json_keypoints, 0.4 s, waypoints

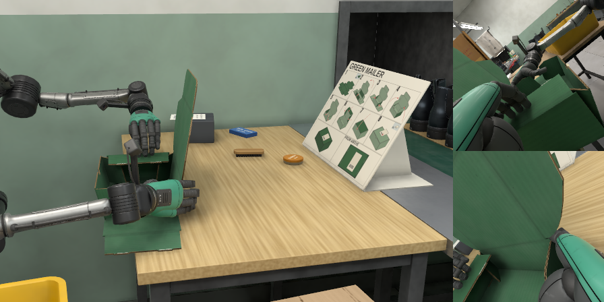R 476 -131 805, 0 97 -26, 99 -3 -11, 96, tips 15 -32 110, 21 123 113, 4 124 114, -13 124 110, -29 119 90. L 479 60 820, -6 -48 -88, 13 87 -48, 70, tips 15 -5 124, 21 -90 125, 4 -92 125, -12 -88 122, -27 -89 109. Base. Camera 231 -1189 1211, 34 89 -29, 93 -36 0
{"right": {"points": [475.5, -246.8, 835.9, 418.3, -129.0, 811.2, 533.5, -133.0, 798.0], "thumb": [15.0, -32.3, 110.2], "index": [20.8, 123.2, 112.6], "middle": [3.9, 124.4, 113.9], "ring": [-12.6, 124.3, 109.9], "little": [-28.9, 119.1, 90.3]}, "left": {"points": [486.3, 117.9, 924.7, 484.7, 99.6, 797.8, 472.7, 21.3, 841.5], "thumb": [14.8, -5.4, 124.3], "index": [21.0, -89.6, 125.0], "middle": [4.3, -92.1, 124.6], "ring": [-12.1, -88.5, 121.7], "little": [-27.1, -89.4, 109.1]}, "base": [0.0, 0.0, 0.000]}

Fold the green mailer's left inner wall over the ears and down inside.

{"right": {"points": [487.8, -255.4, 851.4, 420.6, -141.3, 836.8, 532.9, -137.7, 808.1], "thumb": [14.6, -32.9, 110.3], "index": [21.7, 122.1, 113.0], "middle": [3.9, 124.4, 113.8], "ring": [-12.5, 124.3, 109.8], "little": [-29.2, 120.0, 88.8]}, "left": {"points": [487.3, 121.4, 919.7, 484.4, 99.3, 795.8, 474.4, 32.8, 831.3], "thumb": [15.1, -5.5, 124.3], "index": [21.0, -86.0, 125.9], "middle": [4.2, -82.2, 125.7], "ring": [-12.1, -88.3, 121.7], "little": [-27.5, -91.8, 108.4]}}
